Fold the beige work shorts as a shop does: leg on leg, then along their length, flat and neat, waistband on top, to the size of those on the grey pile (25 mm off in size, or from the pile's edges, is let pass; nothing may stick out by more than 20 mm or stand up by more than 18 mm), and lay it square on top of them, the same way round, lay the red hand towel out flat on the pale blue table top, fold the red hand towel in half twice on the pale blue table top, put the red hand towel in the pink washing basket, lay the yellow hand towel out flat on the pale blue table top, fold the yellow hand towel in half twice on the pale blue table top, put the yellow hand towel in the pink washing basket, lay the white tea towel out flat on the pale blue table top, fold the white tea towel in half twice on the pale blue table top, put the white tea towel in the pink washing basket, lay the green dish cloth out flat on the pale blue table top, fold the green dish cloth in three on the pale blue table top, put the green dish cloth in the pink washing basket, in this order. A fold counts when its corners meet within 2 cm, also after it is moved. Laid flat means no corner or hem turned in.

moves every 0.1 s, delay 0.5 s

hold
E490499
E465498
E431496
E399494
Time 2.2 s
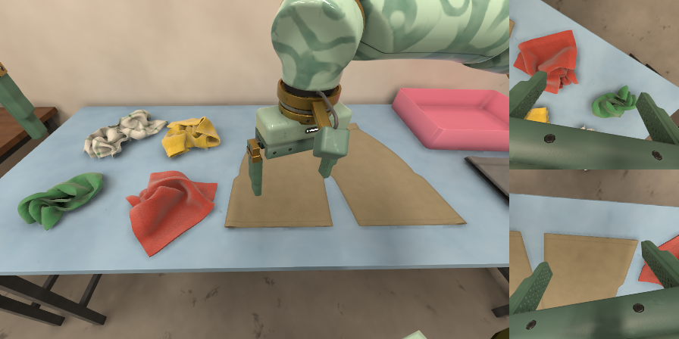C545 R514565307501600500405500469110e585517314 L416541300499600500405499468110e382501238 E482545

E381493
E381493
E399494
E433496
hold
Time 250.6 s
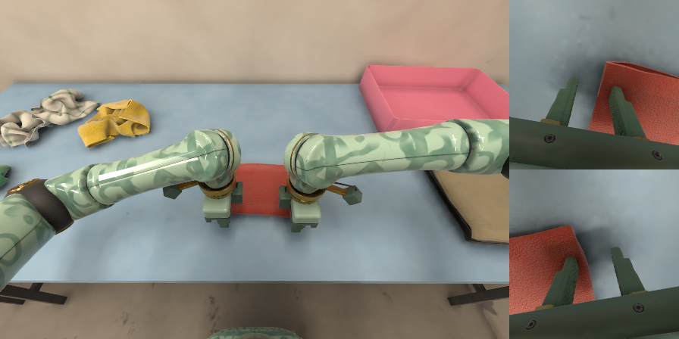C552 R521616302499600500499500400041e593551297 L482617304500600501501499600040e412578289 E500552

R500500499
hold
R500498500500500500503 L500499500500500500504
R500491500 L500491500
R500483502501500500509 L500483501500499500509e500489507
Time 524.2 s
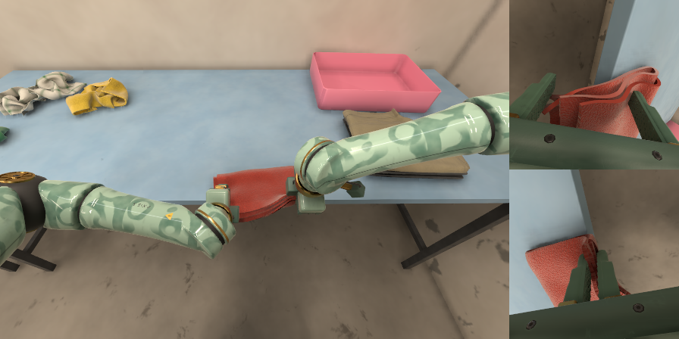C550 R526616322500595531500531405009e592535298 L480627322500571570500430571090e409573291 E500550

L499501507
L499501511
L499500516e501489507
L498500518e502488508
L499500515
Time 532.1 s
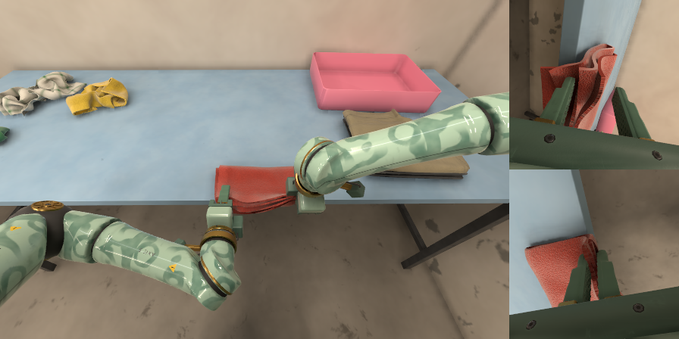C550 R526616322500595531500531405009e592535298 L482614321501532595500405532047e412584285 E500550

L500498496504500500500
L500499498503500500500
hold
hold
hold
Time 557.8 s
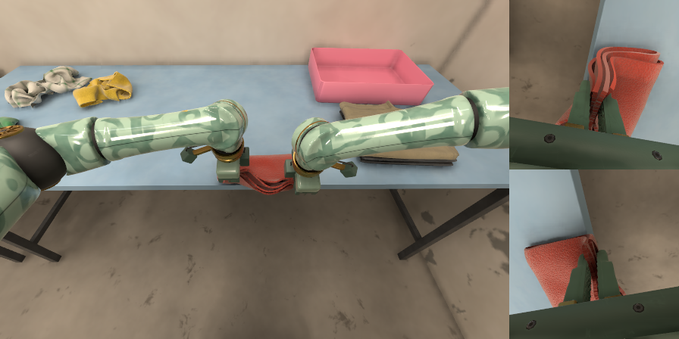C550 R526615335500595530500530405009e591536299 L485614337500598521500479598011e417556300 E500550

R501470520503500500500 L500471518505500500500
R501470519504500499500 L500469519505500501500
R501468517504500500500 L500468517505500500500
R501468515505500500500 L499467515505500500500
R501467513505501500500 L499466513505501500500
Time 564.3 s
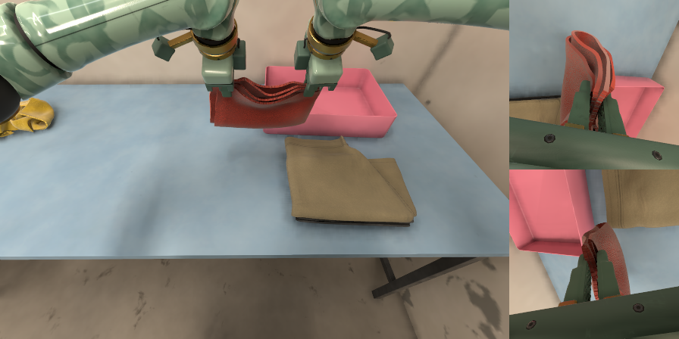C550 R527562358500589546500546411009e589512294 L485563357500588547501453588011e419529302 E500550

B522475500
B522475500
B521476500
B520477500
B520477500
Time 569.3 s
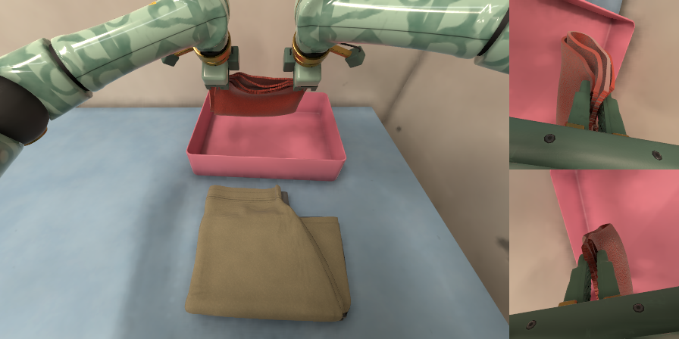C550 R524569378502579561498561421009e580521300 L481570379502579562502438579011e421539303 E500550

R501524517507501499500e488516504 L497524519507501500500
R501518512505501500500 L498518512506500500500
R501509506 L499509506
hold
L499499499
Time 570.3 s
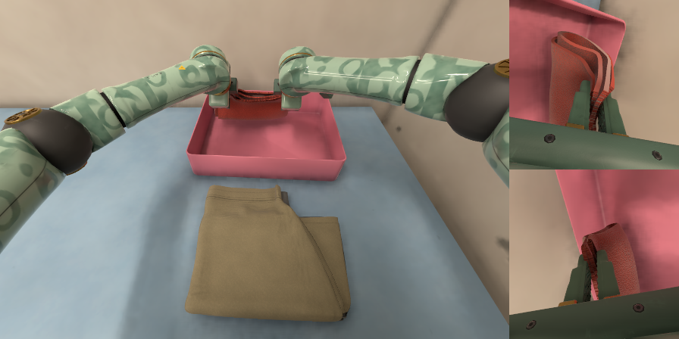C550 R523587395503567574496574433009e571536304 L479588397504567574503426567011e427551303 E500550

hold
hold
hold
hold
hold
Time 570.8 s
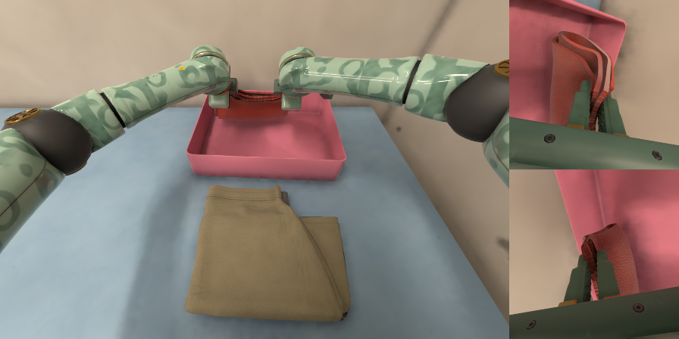C550 R523587395503567574496574433009e571536304 L479589397504567574504426567011e427551303 E500550

hold
hold
R501500501 L499501500
R501502502 L499503502
R501504502502501499500 L499504503501500500500
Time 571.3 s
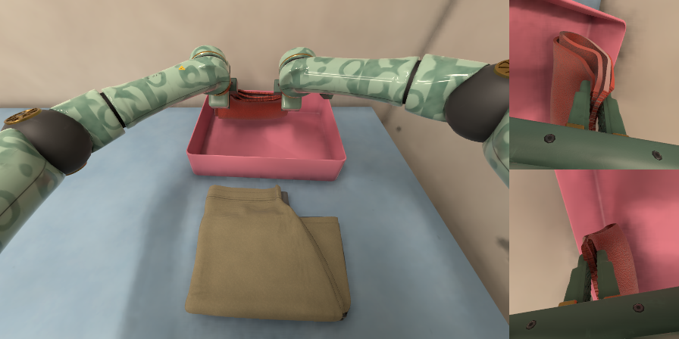C550 R523587395503567574496574433009e571536304 L479588397504567574504426567011e427551303 E500550

R501504502 L499504502502500500500
R501504502 L499504501
R501504501501500500500 L499504501
R501505501 L500504501
R501505501502500500500 L500504501502500501500
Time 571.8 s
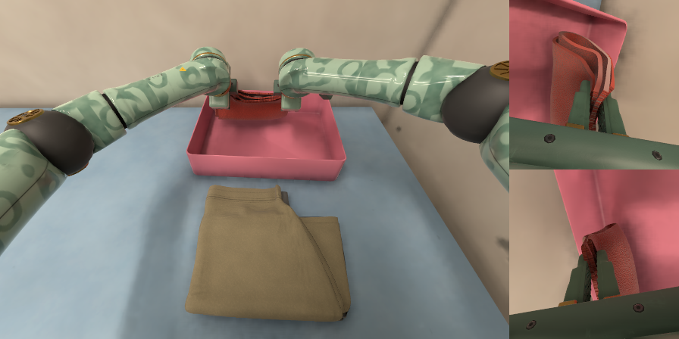C550 R523588396504567574496574433009e570537304 L479590398505567574504426567011e428552303 E500550

R501504501 L499504501
R501504501 L499504501
R501504501501501499500 L500504501501499500500
R500505499 L500505500
R500505498 L499505498
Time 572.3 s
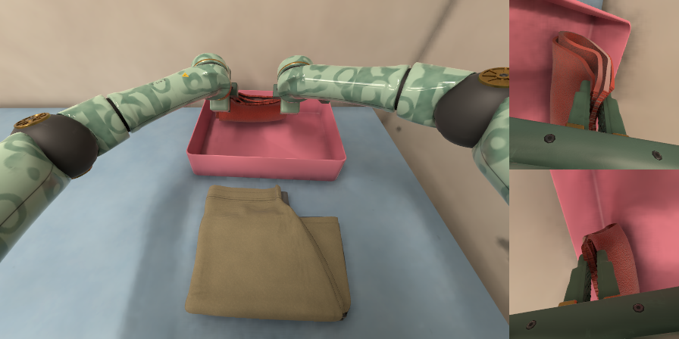C550 R523591397504566575497575434009e569539305 L479593399505566575504424565011e429553303 E500550

R501505498501500500500 L499505498
R501504498 L500504498
R501503497 L500503497
R500503496 L499502495
R500502495 L499502495
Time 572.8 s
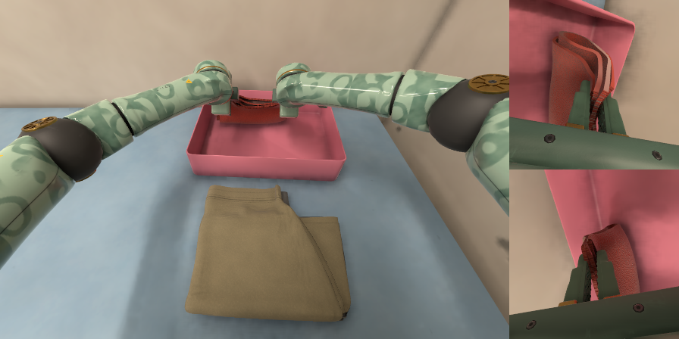C550 R522594397505565576497576435009e568541305 L479595399504565576504424565011e429555303 E500550

R501502495500500500500 L499503495500500500500
R501502495 L500503495
R500503494 L500502495
R501502494500501500500 L499502494
R501502495499501500500 L499503494500500500500
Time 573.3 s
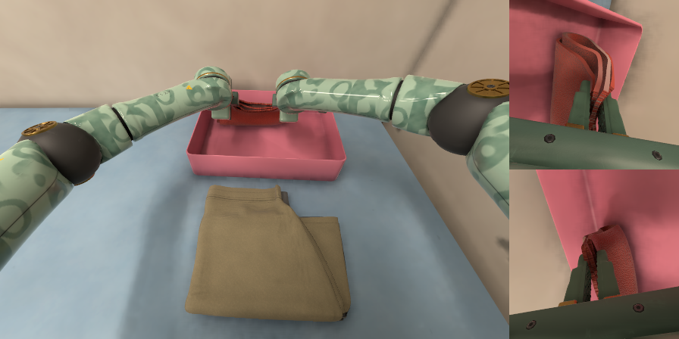C550 R522597396504565576497576435009e569542305 L479598398504565576503424565011e428556302 E500550

R500502495 L499503495499500500500
R500503495 L500502495
R501503494 L500502495
R501502494500500500500 L500502495
R500502494499500500500 L500502494500500501500
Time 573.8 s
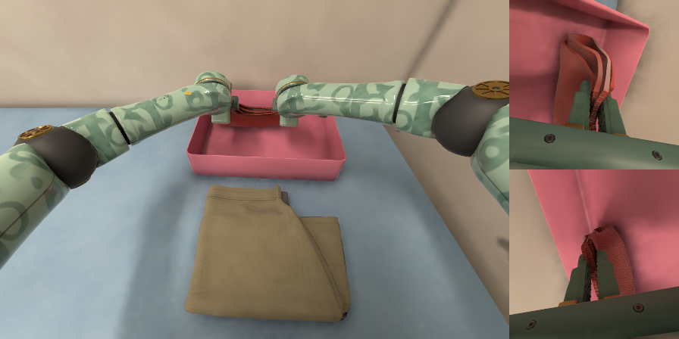C550 R523598393504566575496575434009e571542304 L479600395505566575504425565011e426558302 E500550

R500503495 L499502494499500501500
R500503495499500500500 L499503495
R501503495499500500500 L500503495499499500500e499498500
R501503495498500500500 L500503495498499500500
R501503494 L500503495
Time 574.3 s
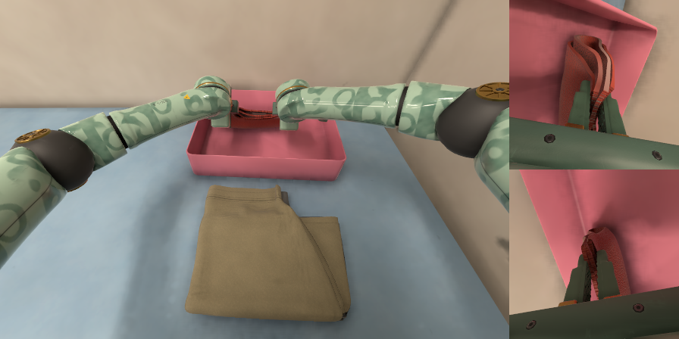C550 R523600390504567574496574433009e572543304 L479601392504567574504425566011e424559301 E500550

R500503494499501500500 L499504494499500500500
R500504495498501500500 L499503494499500500500
R500504495498500500500e499497501 L500503495498500500500
R501503495498500500500 L500503495
R501503495 L500503495498500501500
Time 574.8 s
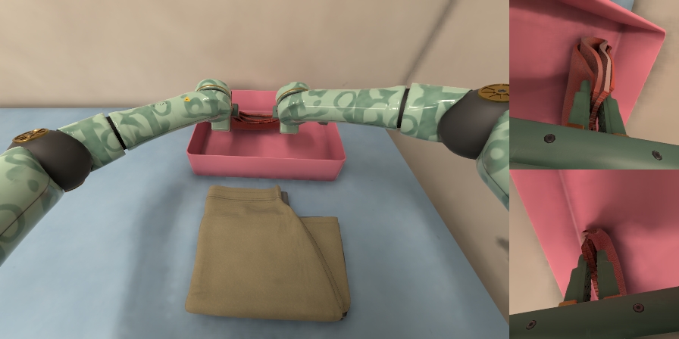C550 R523602388504569572496572431009e573543304 L479604390504569572504428569011e424558301 E500550

R500503495498500500500 L499504495
R500504494 L500504495498500500500
R500503494498500500500 L500504495498500500500
R501504495 L500503495498500500500
R501504495498501500500 L500503495498500500500
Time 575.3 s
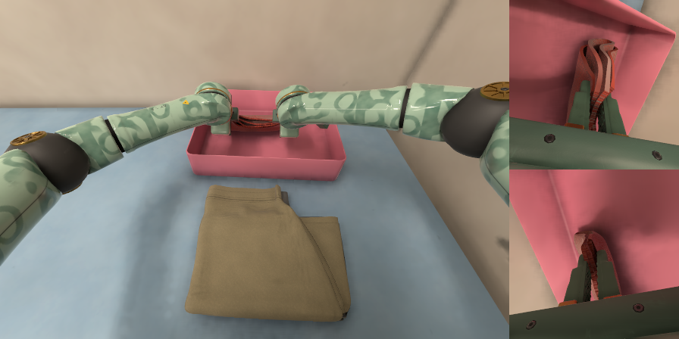C550 R523604386504571570496570429009e574542304 L479606387504571570504430571011e423559300 E500550

R500504495497501500500 L499504495498500500500
R500504495 L499504495498500501500
R500504495498500500500 L499504495498500501500
R501504495498500500500 L500504495498500500500
R501504495497500500500 L500504495497500500500
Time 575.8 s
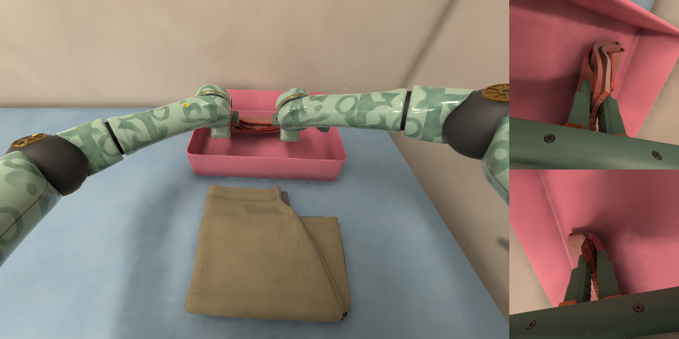C550 R523607383504573568496568427009e574543304 L479608385504574568504432573011e422560300 E500550

R500505495497500500500 L500504495
R500505496497500500500 L500504496497499500500
R500505496497500500500 L499505496
R500504496 L499505496497500501500
R500504495498501500500 L500505495
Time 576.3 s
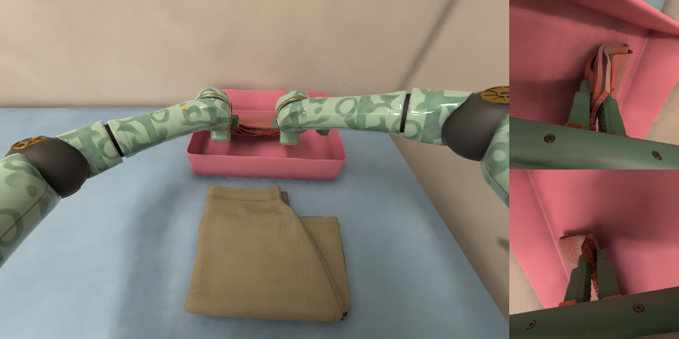C550 R523609381504576565496565424009e575544304 L479611383504576565505435576011e422561300 E500550

R501504495497501500500 L500504495497500500500
R501505496496500500500 L500505496497500500500
R500505497497500500500 L500505497497500500500
R500505497497500500500 L500505497497500500500
hold
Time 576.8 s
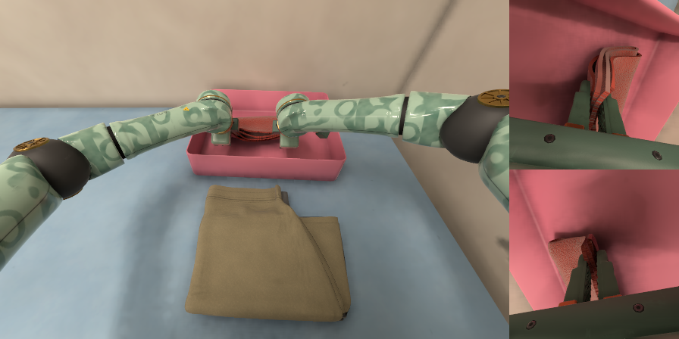C550 R522612379504579562495562422009e574545303 L479613381503579562505438578011e422562300 E500550

L500501498
hold
hold
R500500499499500500510
R500499498 L500499499497500500510
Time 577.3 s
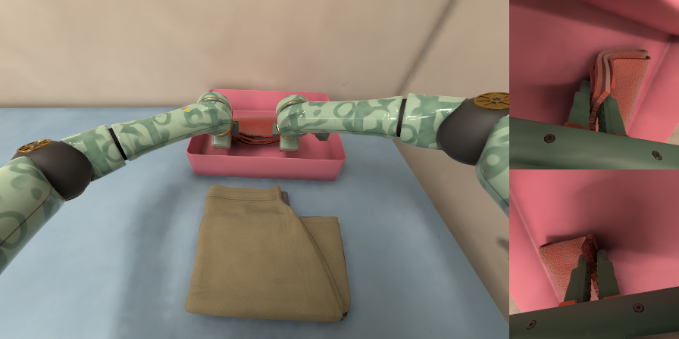C550 R523614378504581558495558419009e574546304 L479616379504581559504441581011e423562300 E500550

R500499498498500500504 L500499499496500501500
R499498498497500500500 L501499498496500501500
R499498497497500500510 L501499498497500500511
R499497497496500500500 L500498497496500500500
R500497496495500501511 L500498497495500500511
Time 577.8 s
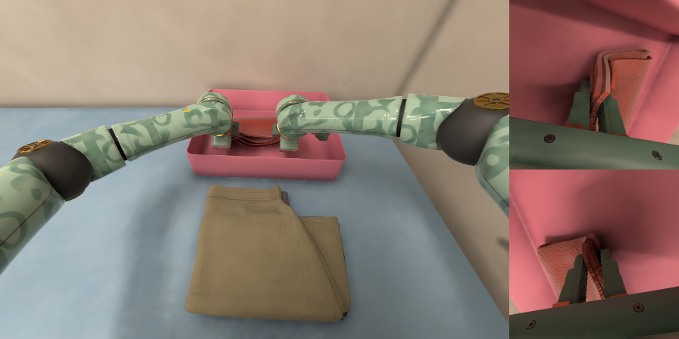C550 R523615377503582558496558418019e574546303 L479616379503582558504442582014e423562300 E500550

R500498495494500501500 L500498496493500500500
R501498495493501500511 L501497495493500500511
R500497495492500500500 L501496494493500501500
R500497494492500500510 L500496493492500501510
R500496493492500500500 L500496493492500500500
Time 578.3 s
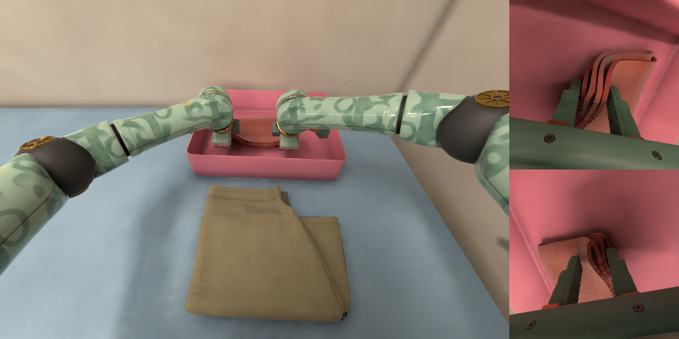C550 R522614376503585553495553415042e574545304 L479615378503585552505448585043e424561300 E500550

R500495493491500501511 L500496492491500500511
R500494492491500501500 L500494492491500500500
R501494492492500500500 L501493492491500500500
R500496494495500500500
L500498498
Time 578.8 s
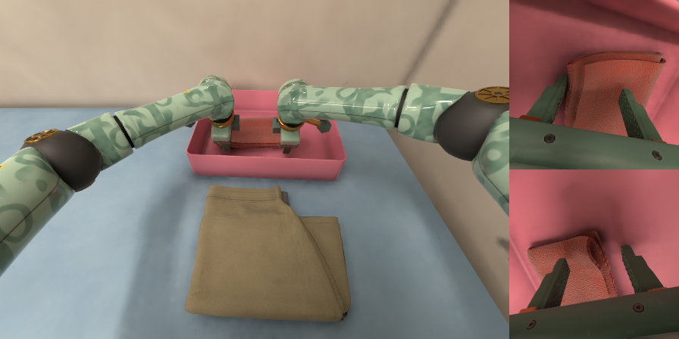C550 R522613373503592540495540408064e572544304 L479614375502592539505461592064e428558302 E500550

hold
hold
hold
R500489499 L500489499
R500477500 L500478499
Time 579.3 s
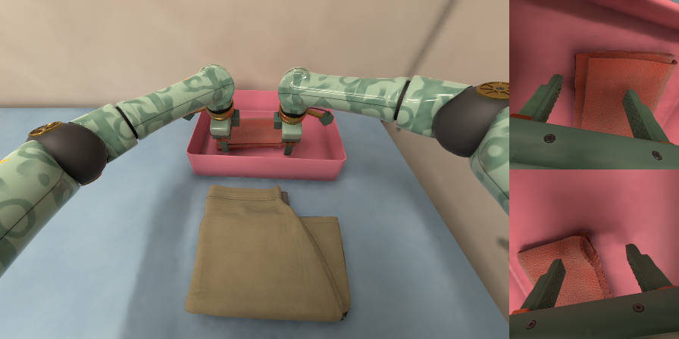C550 R522611370502596529495529404075e571543304 L479612373501596528505472596075e431556302 E500550

R501464500e503477500 L500465498e495480503
R502458499 L499458498e494476503
R503457498 L498456497501500500500e493476502
R504460497 L496459496501499500500
R507462496501499500500 L492462494501499500500
R512463494 L486464492502499500500
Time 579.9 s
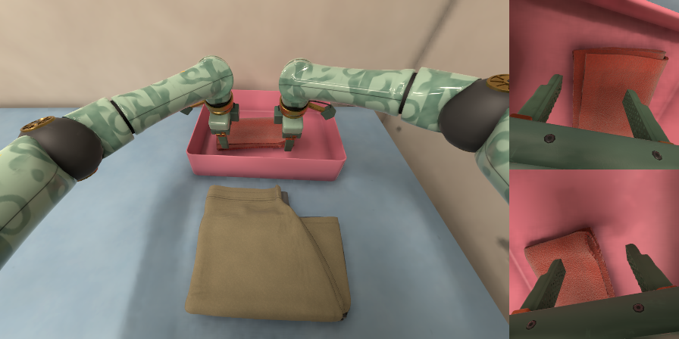C550 R522604370502596529495529404075e572540304 L479606373502596528505472596075e430554303 E500550

R517464491501499500500 L480465489502499500500
R521466489501499500500 L475466487501498500500
R525468487501499500500 L469467484501498500500
R529470485501498500500 L465469482
R533472482501498500500 L460472480501499500500
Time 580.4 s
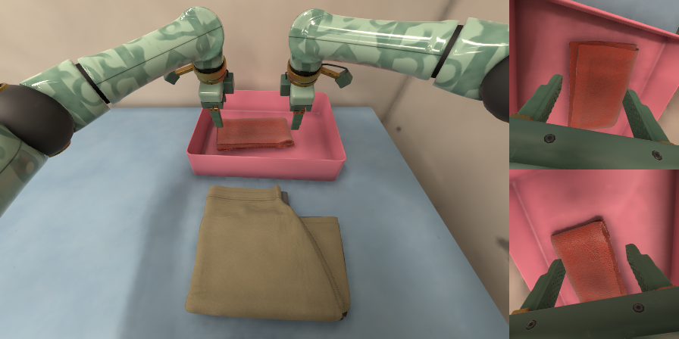C550 R526581369501595530496530405075e577526302 L475583370501595531504469595075e423541303 E500550

R534475482501499500500 L458474479501499500500
R530481484501499500500 L463480482501499500500
R523487488 L472487486
R512494493 L484494492
R504497498
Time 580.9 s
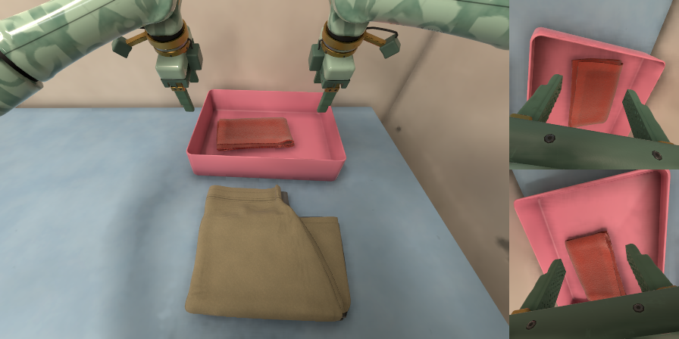C550 R540565361500594533499533406075e593518295 L458567362500594533501467594075e405533297 E500550

hold
hold
hold
R500500499 B500502500
B500505500
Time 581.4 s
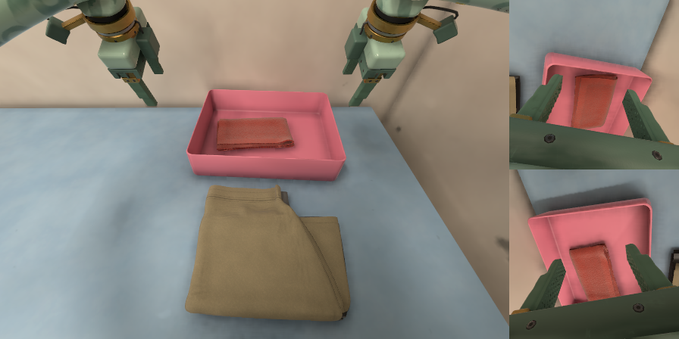C550 R549559356500594534500534406075e602516289 L446560356500594534501466594075e394530291 E500550

B500510500
B500514500
B500518500
B500522501
B500526501
B500529500
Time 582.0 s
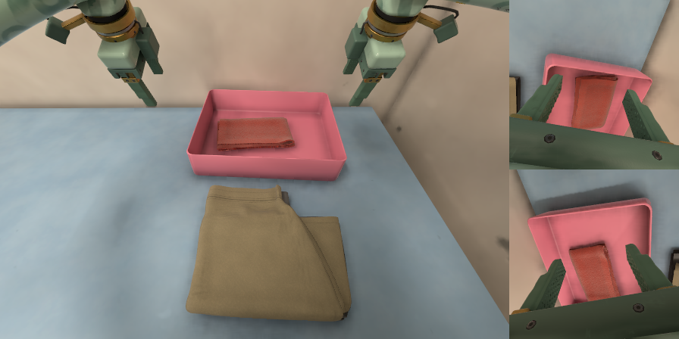C550 R549559356500594534499534406075e601516289 L446560356500594534501466594075e393530291 E500550

B501533500
B501537500
B500540501
B500543501
B500546501
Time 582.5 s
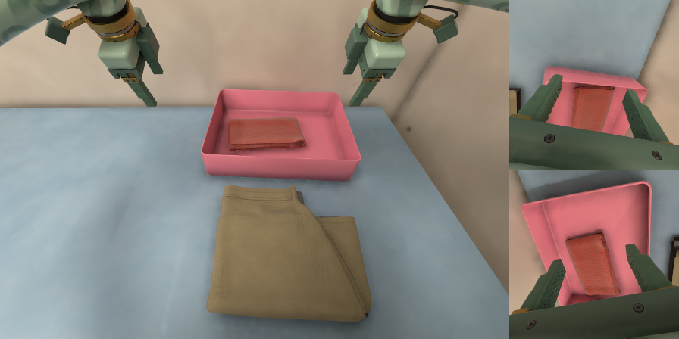C550 R549559356500594534499534406075e600516289 L446560356500594534500466594075e393530291 E500550

B500550500
B500553501
B501555501
B501557501
B501560500
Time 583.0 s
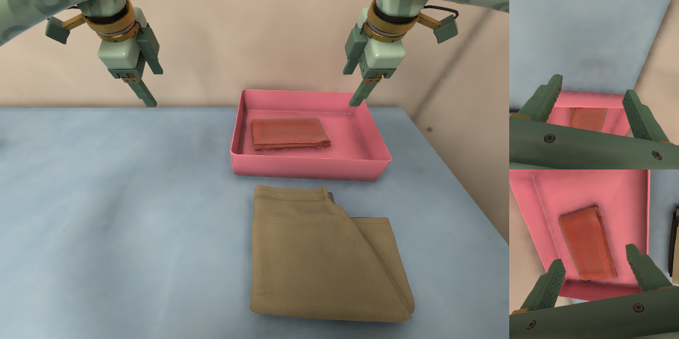C550 R549559356500594534499534406075e599516289 L446560356500594534500466594075e391530291 E500550

B500562500
B500564501
B500566501
B501567501
B501568501
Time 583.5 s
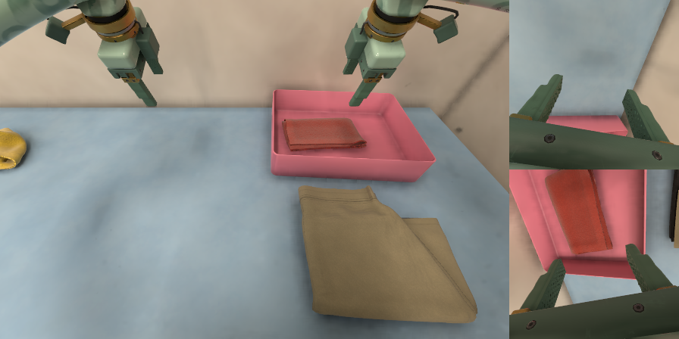C550 R549559356500594534499534406075e602516289 L446560356500594534500466594075e394530291 E500550

B500570501
B500570501
B500570501
B501571501
B501571501
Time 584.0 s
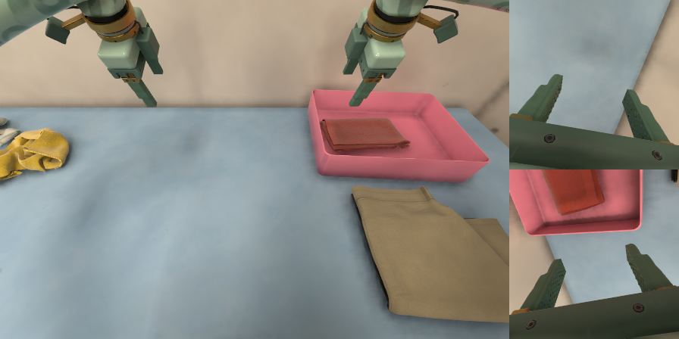C550 R550559356500594534499534406075e598516289 L446560356500594534500466594075e390530291 E500550

B501571501
B500570501
B500570501
B500569501
B501568501
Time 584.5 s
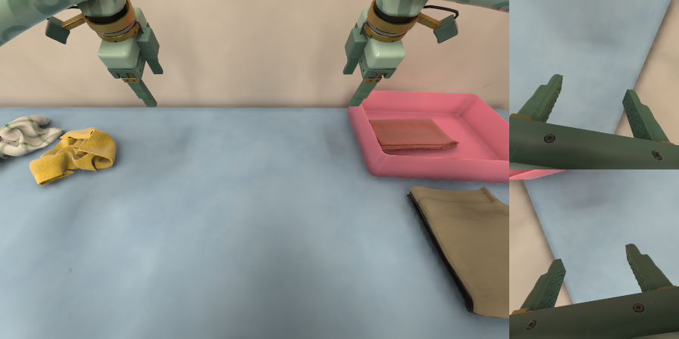C550 R549559356500594534499534406075e602516289 L446560356500594534500466594075e394530291 E500550

B501567501
B500564501
B500562501
B500561501
B501559500
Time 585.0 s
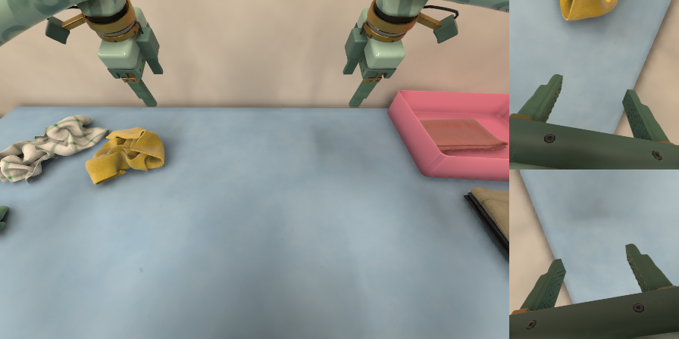C550 R549559356500594534500534406075e598516289 L446560356500594534500466594075e391530291 E500550

B501557500
B500554501
B500551501
B500548501
B501545501
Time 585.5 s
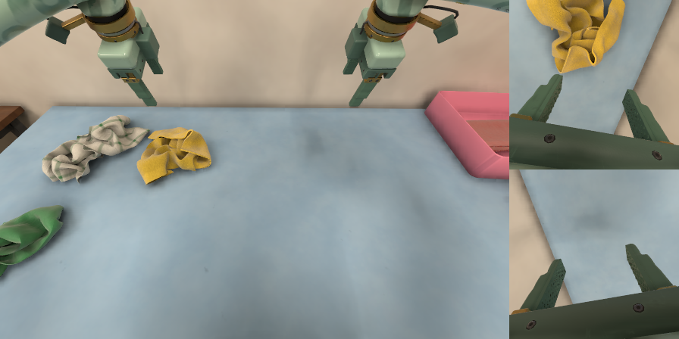C550 R550559356500594534500534406075e599516289 L446560356500594534500466594075e391530291 E500550

B500542501
B500538500
B500534500
B501531500
B500528500
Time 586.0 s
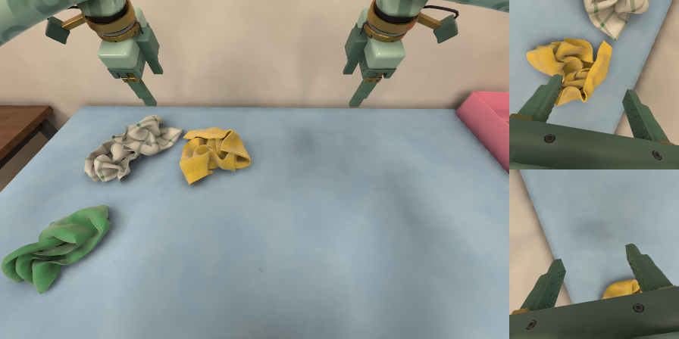C550 R550559356500594534500534406075e600516289 L446561356500594534500466594075e392530291 E500550

B500524501
B500519501
B500515500
B500512500
B500508500
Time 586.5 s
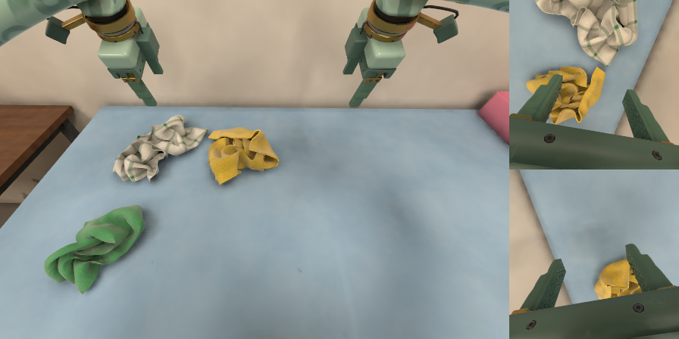C550 R550559356500594534500534406075e600516289 L446560356500594534500466594075e393530291 E500550

hold
hold
hold
hold
hold
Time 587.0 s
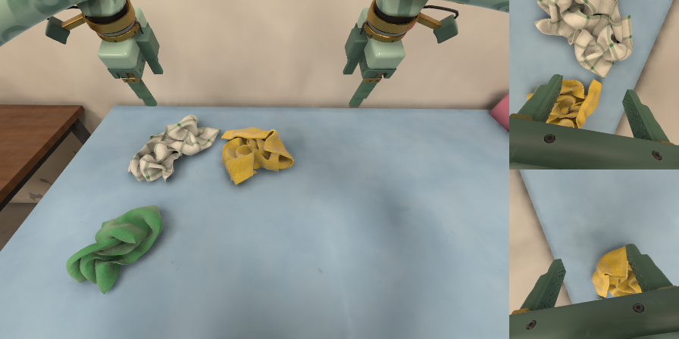C550 R550559356500594534500534406075e601516289 L446560356500594534500466594075e394530291 E500550

hold
hold
hold
B502507499
B505521497
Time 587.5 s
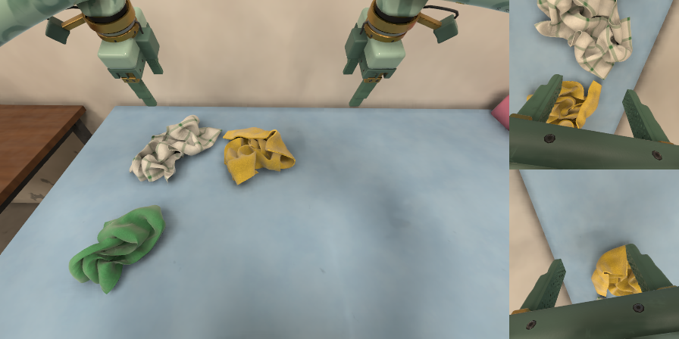C550 R550559356500594534500534406075e602516289 L446561356500594534500466594075e394530291 E500550

B509536494
B511546493
B512548493
B511544494
B508532495
B504516497
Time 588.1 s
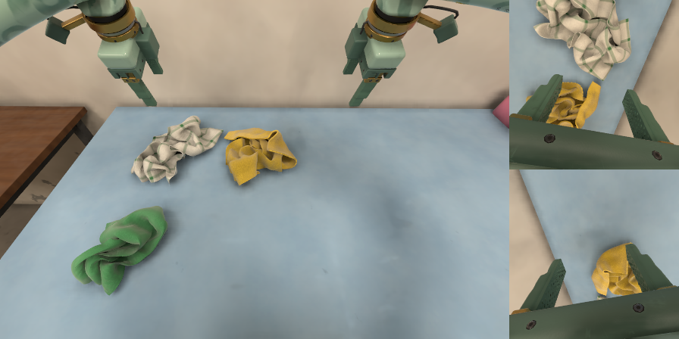C550 R549559357499594534499534406075e598516289 L446560356500594534501466594075e391530292 E500550

hold
hold
hold
hold
hold
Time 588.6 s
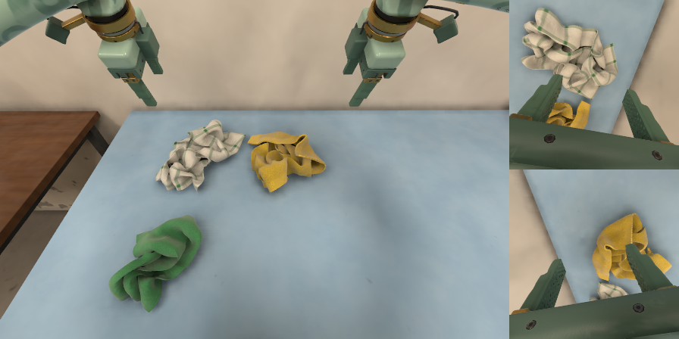C550 R550559356500594534500534406075e602516288 L446561356500594534500466594075e395530291 E500550

hold
hold
hold
hold
R498501499500503500500 L501500499500501500500
